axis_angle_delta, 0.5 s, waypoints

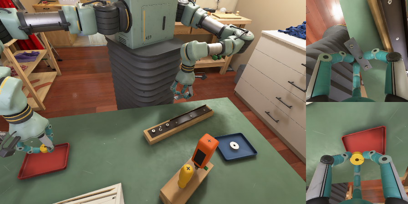R 235 -598 92, 0 0 -100, -92 -39 0, 31, tips 0 -23 146, 21 12 147, -20 12 147. L 314 21 72, 0 0 -100, 98 -18 0, 22, tips 0 25 134, 12 -10 132, -13 -10 131. Base. Camera 677 -505 558, -56 50 -66, 64 77 4

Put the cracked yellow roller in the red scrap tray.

right position: -1.2 -3.1 -2.4; rotation: 0.03 0.01 -1.00 2.3; gripper: 1.6; thumb: 0.0 1.0 -0.4; index: -1.4 -0.8 -0.6; middle: 1.4 -0.8 -0.6
left position: 0.1 0.0 0.0; gripper: 0.9; thumb: 0.0 -0.5 -0.3; index: -0.1 0.3 -0.2; middle: 0.0 0.3 -0.1
base: 0.0 0.0 0.0
